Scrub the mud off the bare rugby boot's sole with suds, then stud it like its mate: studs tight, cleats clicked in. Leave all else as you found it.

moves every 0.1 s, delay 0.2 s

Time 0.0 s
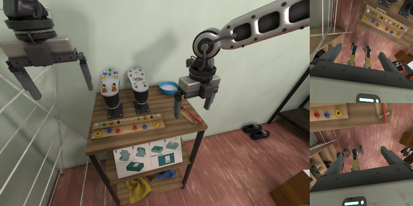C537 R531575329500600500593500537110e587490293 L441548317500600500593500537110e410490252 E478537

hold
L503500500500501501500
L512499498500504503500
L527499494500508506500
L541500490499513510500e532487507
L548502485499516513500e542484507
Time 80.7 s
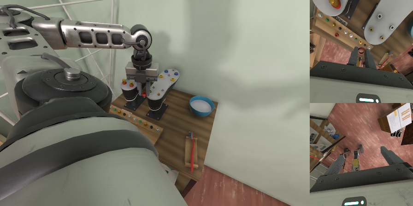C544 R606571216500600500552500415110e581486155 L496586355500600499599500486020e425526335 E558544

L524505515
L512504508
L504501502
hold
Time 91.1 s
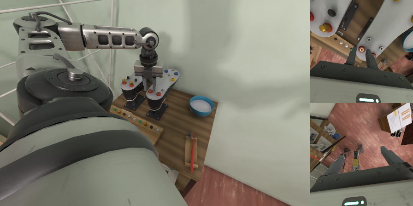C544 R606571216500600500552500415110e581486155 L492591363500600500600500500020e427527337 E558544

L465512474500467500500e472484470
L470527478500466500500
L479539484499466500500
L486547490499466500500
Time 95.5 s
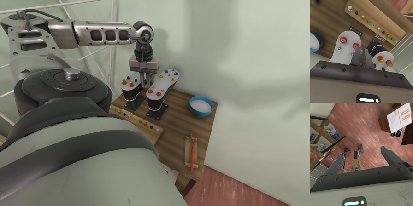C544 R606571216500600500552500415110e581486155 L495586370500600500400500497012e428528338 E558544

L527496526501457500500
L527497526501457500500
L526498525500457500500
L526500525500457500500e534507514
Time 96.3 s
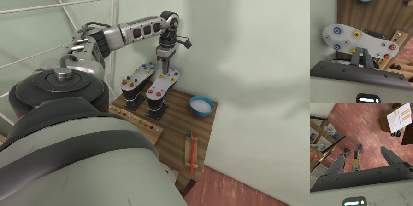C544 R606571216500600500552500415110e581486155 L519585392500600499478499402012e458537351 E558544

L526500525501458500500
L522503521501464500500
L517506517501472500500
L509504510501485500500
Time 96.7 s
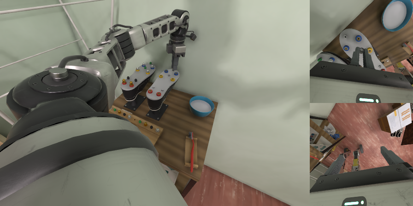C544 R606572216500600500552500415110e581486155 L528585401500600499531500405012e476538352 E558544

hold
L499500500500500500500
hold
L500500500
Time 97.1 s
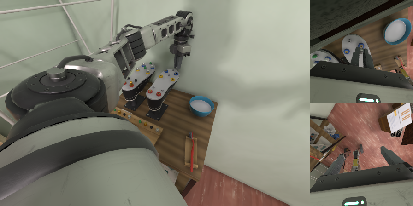C544 R606571216500600500552500415110e581486155 L530586404500600500543500410012e481538352 E558544

hold
hold
L500506500
L501512500
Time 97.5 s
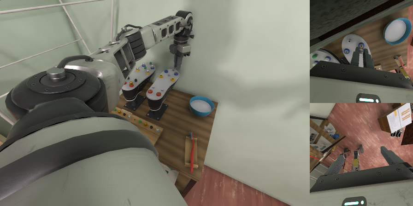C544 R606571216500600500552500415110e581486155 L530586404500600500543500410012e481538352 E558544

L501513500
L500510500
L500507500
L500505500
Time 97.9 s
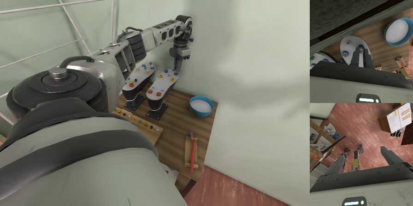C544 R606571216500600500552500415110e581486155 L531591404500600500543500410012e481540351 E558544

L500504500
hold
L500501500
hold
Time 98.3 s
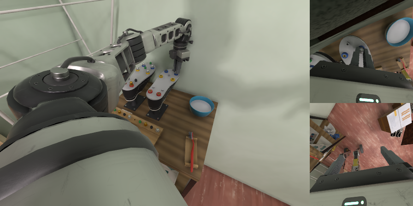C544 R606571216500600500552500415110e581486155 L531592404500600500543500410012e481541351 E558544

hold
L500501500500523500500
L500501500500546500500
L500501500500554500500
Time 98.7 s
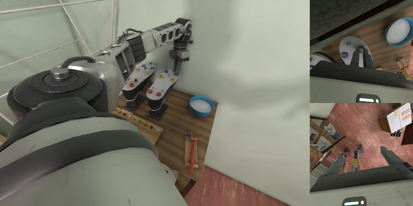C544 R606572216500600500552500415110e581486155 L531592404500600500530500405012e481541351 E558544

L500501500500555500500
L500501500500556500500
L500501500500556500500
L500501500500555500500
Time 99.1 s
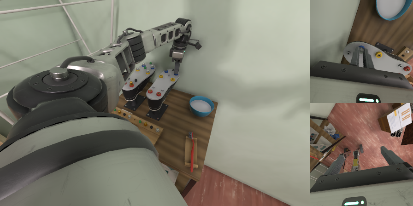C544 R606571216500600500552500415110e581486155 L531592404500600500450500413012e481540351 E558544

L500501500500551500500
L500501500500534500500
L500501501500514500510
L500501501500504500508
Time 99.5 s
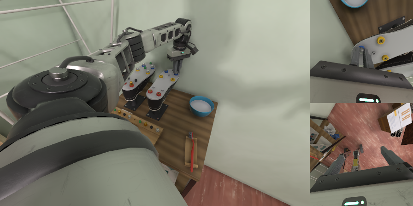C544 R606571216500600500552500415110e581486155 L531592404500600500405500468015e481540352 E558544

hold
hold
hold
hold
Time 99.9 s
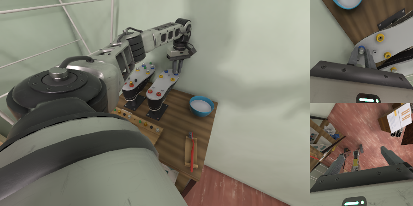C544 R606571216500600500552500415110e581486155 L531593404500600500405500470020e481540351 E558544

hold
L500500500500480500500
L500500500500461500500
L500500500500455500500
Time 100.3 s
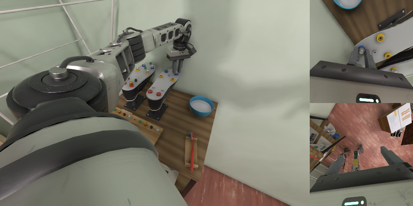C544 R606571216500600500552500415110e581486155 L531593404500600500413500451020e481540351 E558544

L500500500500454500500
L500500499500454500500
L500500499500458500500
L500500500500474500500
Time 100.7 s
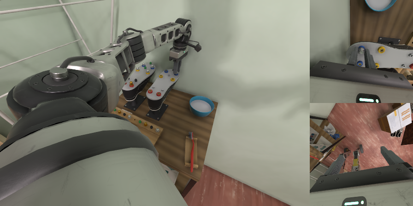C544 R606571216500600500552500415110e581486155 L531593404500600500457500410020e481541351 E558544

L500500500500490500500
L500500500
L500500500500500500480
hold
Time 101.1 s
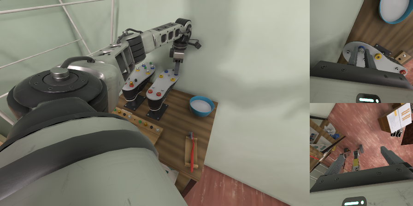C544 R606571216500600500552500415110e581486155 L531593404500600500480500402020e481541351 E558544

hold
hold
hold
hold
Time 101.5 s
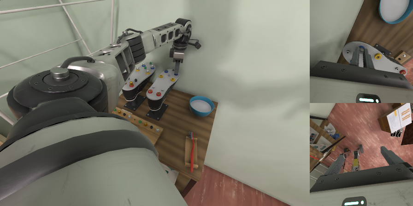C544 R606571216500600500552500415110e581486155 L531593404500600500479500402012e481541351 E558544

L500500500500519500500
L500500500500538500500
L500500500500544500500
L500500500500545500500
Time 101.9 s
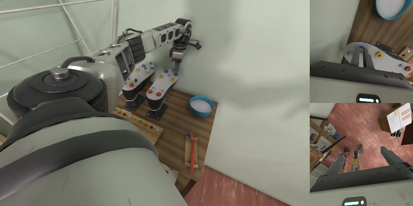C544 R606571216500600500552500415110e581486155 L531593404500600500446500416012e481541351 E558544

L500500500500545500500
L500500500500542500500
L500500500500527500500
L500500500500511500510
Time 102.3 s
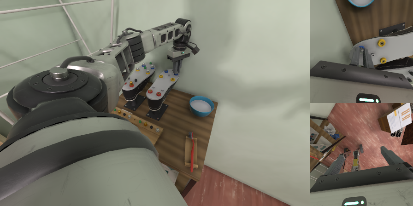C544 R606571216500600500552500415110e581486155 L531593404500600500407500464012e481540351 E558544

L500500500500503500508
L500500500500501500500
hold
hold
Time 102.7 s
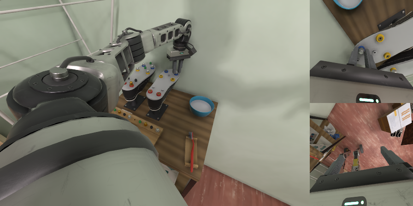C544 R606571216500600500552500415110e581486155 L531593404500600500405500470020e481540351 E558544

hold
hold
L500500500500480500500
L500500500500461500500
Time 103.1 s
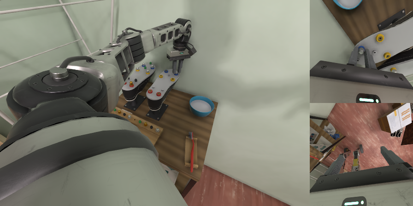C544 R606571216500600500552500415110e581486155 L531593404500600500405500470020e481540351 E558544

L500500500500455500500
L500500500500455500500
L500500500500454500500
L500500500500457500500
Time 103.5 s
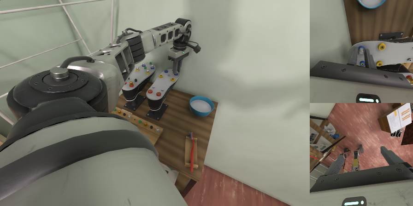C544 R606571216500600500552500415110e581486155 L531593404500600500449500414020e481541351 E558544

L500500500499473500500
hold
L500500500500499500500
L500500500500500500480
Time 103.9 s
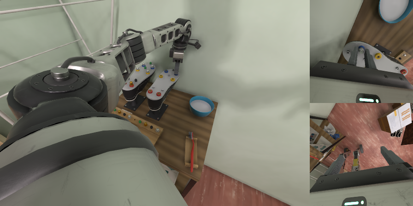C544 R606571216500600500552500415110e581486155 L531593404500600500479500402020e481541351 E558544

hold
hold
hold
hold
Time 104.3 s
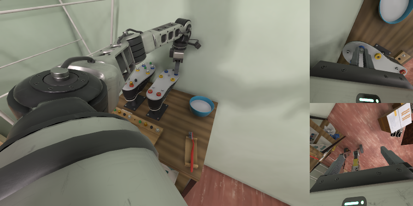C544 R606571216500600500552500415110e581486155 L531593404500600500479500402012e481541351 E558544

hold
L500500500500519500500
L500500500500538500500
L500500500500544500500
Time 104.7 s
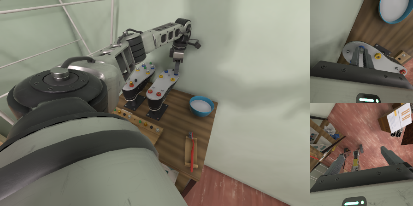C544 R606571216500600500552500415110e581486155 L531593404500600500460500408012e481541351 E558544

L500500500500544500500
L500500500500545500500
L500500500500542500500
L500500500500527500500
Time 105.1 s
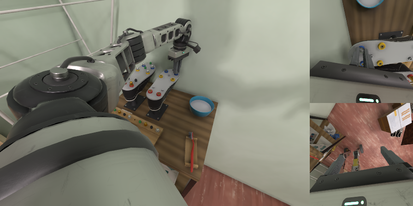C544 R606571216500600500552500415110e581486155 L531593404500600500416500446012e481541351 E558544

L500500500500512500510
L500500500500504500508
hold
hold
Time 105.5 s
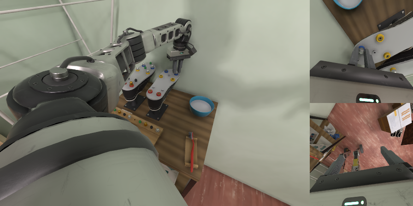C544 R606571216500600500552500415110e581486155 L531593404500600500405500470020e481540351 E558544

hold
hold
L500500500500480500500
L500500500500461500500
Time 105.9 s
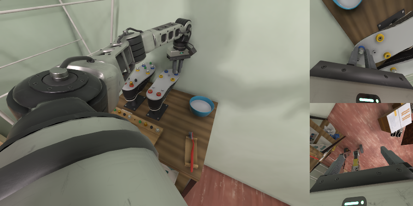C544 R606571216500600500552500415110e581486155 L531593404500600500406500466020e481540351 E558544

L500500500500455500500
L500500500500454500500
L500500500500454500500
L500500500500458500500
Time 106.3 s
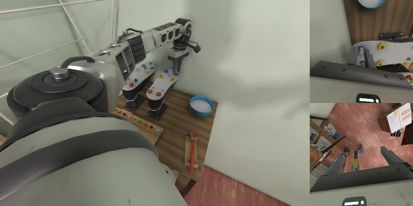C544 R606571216500600500552500415110e581486155 L531593404500600500449500414020e481541351 E558544

L500500500500474500500
L501500500500491500500
hold
L500500500500500500480
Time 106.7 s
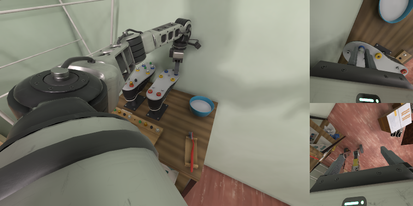C544 R606571216500600500552500415110e581486155 L531593404500600500479500402020e481541351 E558544

hold
hold
hold
hold
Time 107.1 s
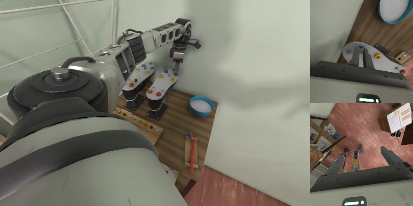C544 R606571216500600500552500415110e581486155 L531593404500600500479500402012e481541351 E558544

hold
L500500500500519500500
L500500500500538500500
L500500500500544500500
